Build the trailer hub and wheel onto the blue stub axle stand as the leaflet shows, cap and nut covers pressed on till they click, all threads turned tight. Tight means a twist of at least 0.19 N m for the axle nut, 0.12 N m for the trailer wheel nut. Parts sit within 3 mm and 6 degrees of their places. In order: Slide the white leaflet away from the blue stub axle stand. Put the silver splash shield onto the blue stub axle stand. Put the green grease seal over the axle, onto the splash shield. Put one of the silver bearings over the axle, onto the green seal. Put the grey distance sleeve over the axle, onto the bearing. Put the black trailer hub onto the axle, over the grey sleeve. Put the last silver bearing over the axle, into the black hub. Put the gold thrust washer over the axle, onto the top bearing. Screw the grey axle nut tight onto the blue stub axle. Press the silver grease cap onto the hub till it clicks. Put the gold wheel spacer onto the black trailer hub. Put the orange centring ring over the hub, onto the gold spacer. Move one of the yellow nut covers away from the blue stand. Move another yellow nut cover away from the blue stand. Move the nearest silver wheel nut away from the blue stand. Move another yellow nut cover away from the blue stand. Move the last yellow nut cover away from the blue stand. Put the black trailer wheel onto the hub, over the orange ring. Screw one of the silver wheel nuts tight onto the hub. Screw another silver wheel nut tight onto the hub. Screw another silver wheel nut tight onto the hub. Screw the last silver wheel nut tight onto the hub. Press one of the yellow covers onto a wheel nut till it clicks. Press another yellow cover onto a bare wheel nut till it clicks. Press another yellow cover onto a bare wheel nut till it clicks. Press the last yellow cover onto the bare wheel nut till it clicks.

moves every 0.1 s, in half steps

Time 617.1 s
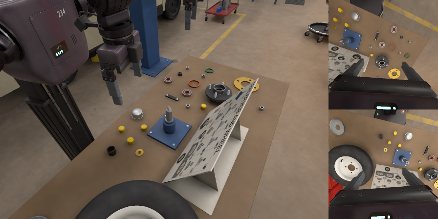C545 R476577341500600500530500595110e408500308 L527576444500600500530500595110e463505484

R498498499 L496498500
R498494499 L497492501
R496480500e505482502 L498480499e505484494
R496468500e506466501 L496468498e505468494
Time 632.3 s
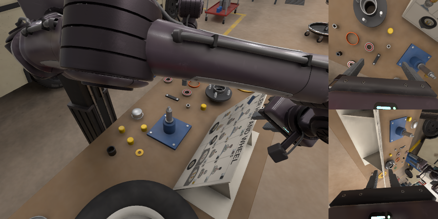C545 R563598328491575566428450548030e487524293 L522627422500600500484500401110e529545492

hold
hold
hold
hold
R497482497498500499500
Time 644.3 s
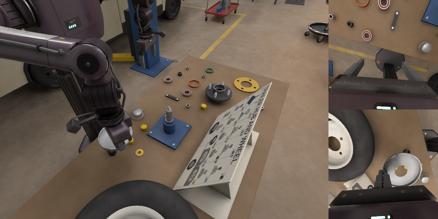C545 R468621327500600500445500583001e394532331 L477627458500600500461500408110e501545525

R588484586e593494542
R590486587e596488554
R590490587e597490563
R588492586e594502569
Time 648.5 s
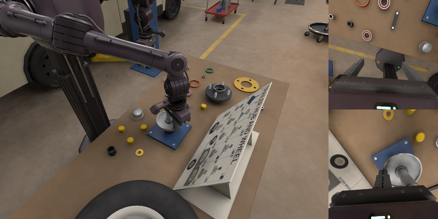C545 R509651366500600500445500583001e438553368 L477627458500600500461500408110e501545525

hold
hold
R496498500
hold
hold
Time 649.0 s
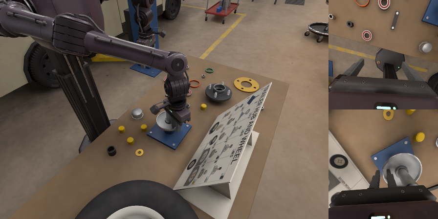C545 R509651366500600500445500583018e439553368 L477627458500600500461500408110e501545525

R496472500 L520492509500500500489e491486520
R494446499 L548488520500500500480e480472539
R490434498 L577496533e471472550
R481440498 L600508541500500500473e470480548
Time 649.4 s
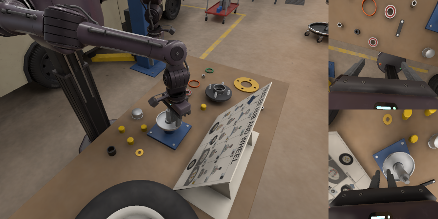C545 R508640365501600500445500583018e437547365 L491627464500600500460500408099e497541532

R452456489e469458453 L613518546
R420474482 L613524546501500498485
R397488475 L610528543
R383496472 L609530545501500498495
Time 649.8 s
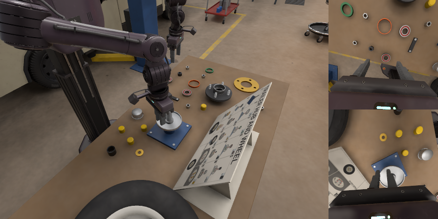C545 R491635361501600500445501583018e425538349 L516632474499600500460500408072e492542539

R379502472 L609532545
R381506473e412494438 L609536545
R383512473e411494449 L611538546
R383516473e410500457 L609542545
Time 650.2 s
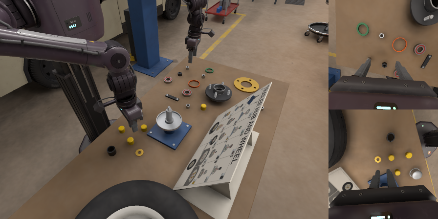C545 R465637355501600500444501583018e404536334 L541641484499600500461500408072e495543536

R383518473e405508462 L606546541
R383522472e404512470 L604550538
R391530473e409512479 L596556535
R404532479e421526486 L581560530
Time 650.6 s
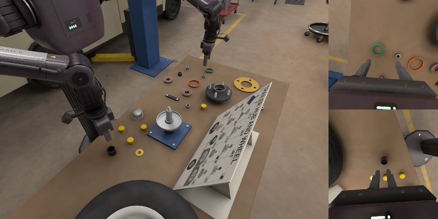C545 R441643349501600500444500583018e381538327 L563652493499600500461500408072e502547523

R434530486e441534491 L554552518
R460528491 L525542507
R482518496 L508524501
R494504499
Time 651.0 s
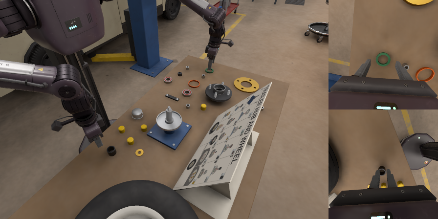C545 R434648348501600500444500583018e372544326 L569660495500600500460500408072e505554514

L496500498
R497498501500502500500
hold
hold
hold
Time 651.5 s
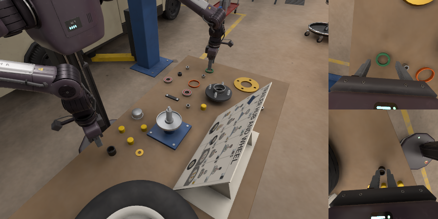C545 R434648348500600500445500584018e372544326 L569660495500600500461500408072e505554514

hold
R499500502
hold
R500500500
hold
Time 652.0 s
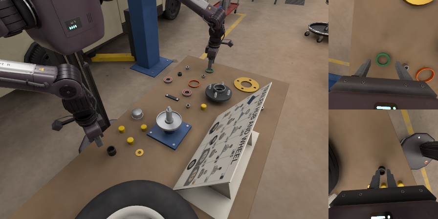C545 R434648348500600500445500584018e372544326 L569660495500600500461500408072e505554514

hold
hold
L495518502
L491536505
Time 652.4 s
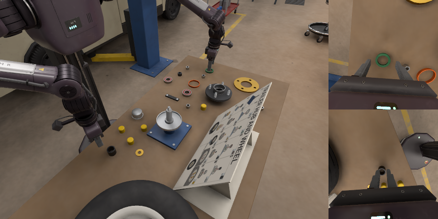C545 R434648348500600500445500584018e373544326 L568663495500600500461500408072e505555513

L492540503
L495530502
L497516501
hold
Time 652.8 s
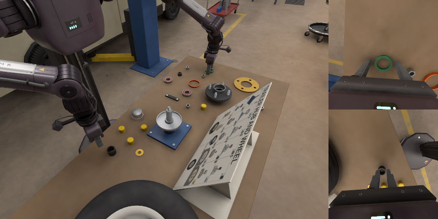C545 R435648348500600500445500584018e373544326 L568669496500600500461500408072e505559511

hold
L496496500500500500467
hold
hold
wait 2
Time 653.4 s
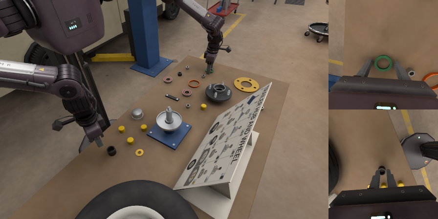C545 R435648348500600500445500584018e373544326 L568669496500600500461500408058e505559511

hold
hold
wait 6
L496496500
hold
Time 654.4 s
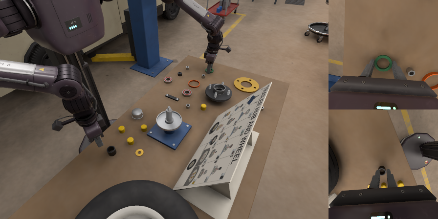C545 R435648348500600500445500584018e373544326 L568669496500600500461500408050e505559511

hold
hold
L497472501
L494444495
L481430474
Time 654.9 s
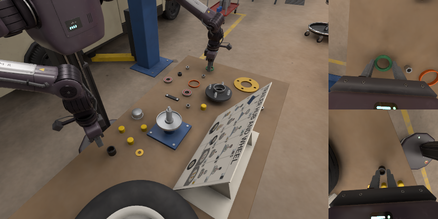C545 R435648348500600500445500584018e373544326 L568663495500600500461500408050e504555515

L468428450
L454432427
L446438410
L441444401
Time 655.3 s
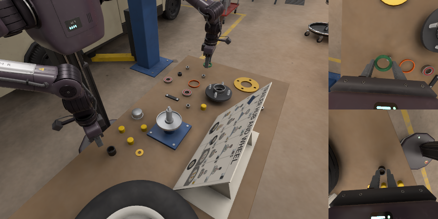C545 R434648348500600500445500584018e373544326 L559649480500600500461500408050e503547519

L441450397
L440454399
L439456396
L439460396e512480444
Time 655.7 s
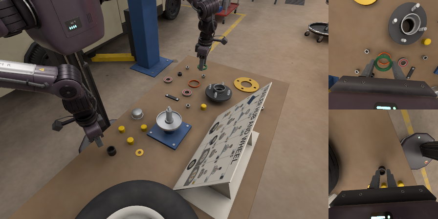C545 R435648348500600500445500584018e373544326 L547638458500600500461500408050e505544513

L439462396e511470432
L439462396e508472429
L438466395e503468420
L438468395e498468416
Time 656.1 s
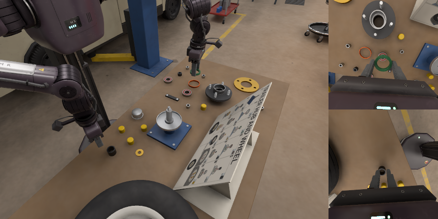C545 R435648348500600500445500584018e373543326 L534631434500600500461500408050e506537499

L438468395e495480410
L438470395e486476404
L440474394e479478401
L440476394e473488400
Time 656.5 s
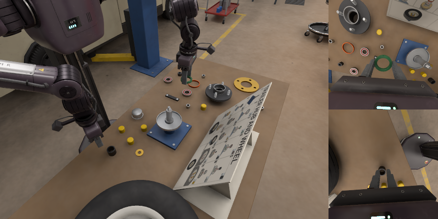C545 R434648348500600500445500584018e373543326 L521624411500600501461501408050e504531479

L438478393e463486398
L438482393e453488395
L439490396
L447504413
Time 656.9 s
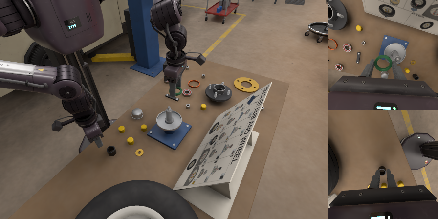C545 R434648347501600500445500584018e373543326 L507621386500600501461501408050e494530457

L460516434
L479526464
L492532490
L499522502
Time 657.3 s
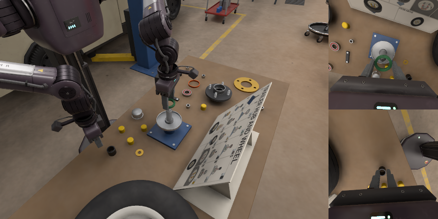C545 R434648347501600500445500584018e373543326 L502626376500600501461501408050e489535447

hold
hold
hold
hold
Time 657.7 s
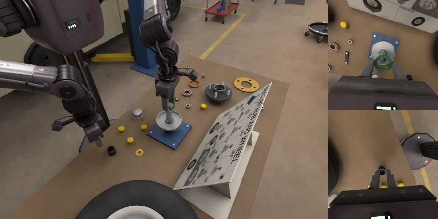C545 R434648348501600500445500584018e373543326 L502628376500600500461500408050e489535447

hold
L501498507
hold
L499498506
